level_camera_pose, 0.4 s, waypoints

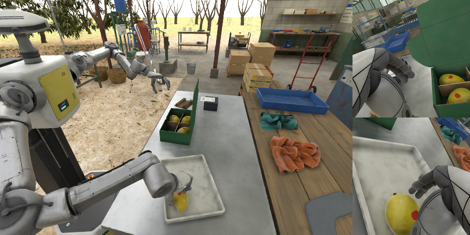R 5 626 391, 0 100 0, 67 0 74, 85, tips 10 0 134, 25 102 136, 7 101 135, -11 44 71. L -105 460 1062, 28 93 -22, -96 26 -13, 75, tips 11 -6 134, 26 -97 136, 7 -96 135, -11 -44 71. Base. Camera 679, 0 55 84, 100 1 0
R501657348500600500567500574085t500500500i500500500m500500500r500500500 L474615516528593478404526487075t500500500i500500500m500500500r500500500 B500500500

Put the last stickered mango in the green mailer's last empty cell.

R501662348500600500567500574086 Lr500500499
